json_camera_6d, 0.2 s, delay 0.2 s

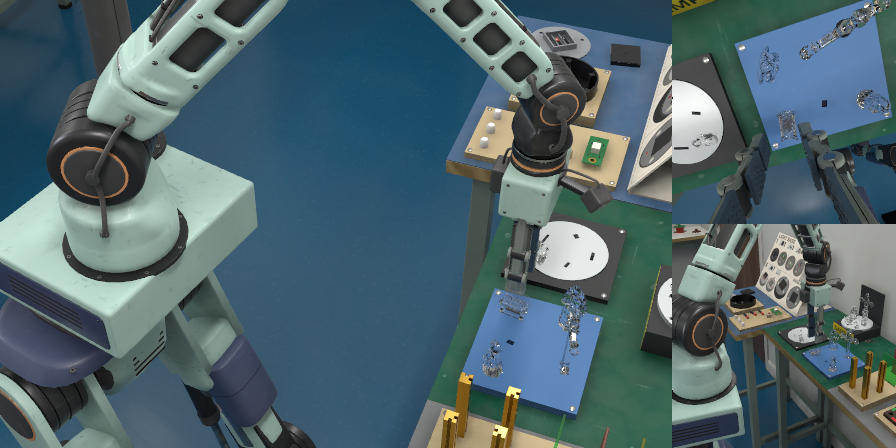R 241 57 1309, 2 73 68, -40 63 -66, 34. Base. Camera 1034, -2 -73 -69
{"arm": {"position": [0.241, 0.057, 1.309], "rotation": [0.914, 0.263, -0.308, -0.405, 0.631, -0.662], "gripper": 0.034}, "base": [0.000, 0.000, 0.000]}

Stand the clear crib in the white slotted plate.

{"arm": {"position": [0.239, 0.078, 1.323], "rotation": [0.851, 0.352, -0.390, -0.525, 0.587, -0.616], "gripper": 0.034}, "base": [0.000, 0.000, 0.000]}
